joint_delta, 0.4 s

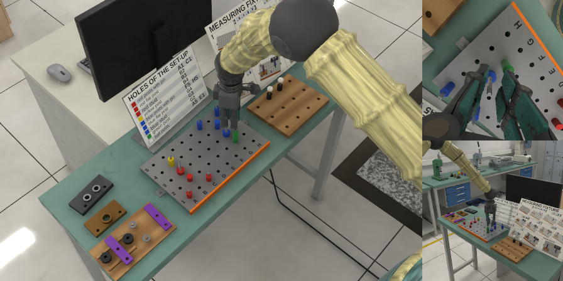R joints 120 -7 -14 86 27 -38 120, 837 -271 100, 0 0 -100, -60 80 0, 22. Torso joints 767. Camera 136 357 1212, 48 -38 -79, -64 -77 -3

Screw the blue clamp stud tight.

R504519522497454508431509
